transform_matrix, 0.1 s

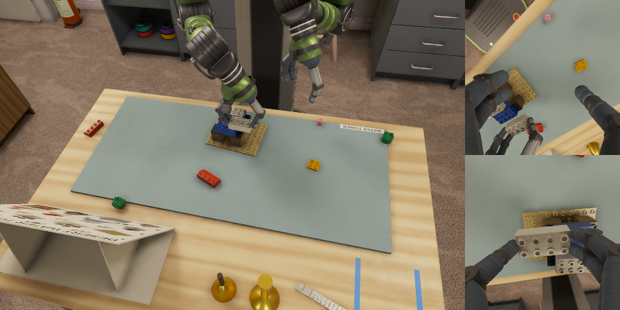R 460 25 135, 1 0 -100, -9 -100 0, 57, tips 0 -36 145, 12 38 147, -12 38 147. L 380 170 211, 0 0 -100, 71 70 0, 79, tips 0 49 145, 12 -48 147, -12 -47 147. Base. Camera 1065 198 816, -57 -20 -80, -24 97 -6
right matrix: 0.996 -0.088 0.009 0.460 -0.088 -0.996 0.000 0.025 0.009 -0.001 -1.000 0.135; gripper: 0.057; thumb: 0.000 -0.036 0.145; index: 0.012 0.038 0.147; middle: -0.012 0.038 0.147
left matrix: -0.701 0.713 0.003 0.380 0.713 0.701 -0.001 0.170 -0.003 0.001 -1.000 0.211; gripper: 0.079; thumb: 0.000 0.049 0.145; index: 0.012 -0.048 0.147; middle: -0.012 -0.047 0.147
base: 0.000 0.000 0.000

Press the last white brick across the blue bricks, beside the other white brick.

right matrix: 0.994 -0.109 -0.002 0.433 -0.109 -0.994 -0.007 -0.017 -0.002 0.008 -1.000 0.132; gripper: 0.042; thumb: 0.000 -0.002 0.133; index: 0.012 0.007 0.139; middle: -0.012 0.007 0.139
left gripper: 0.080; index: 0.012 -0.047 0.146
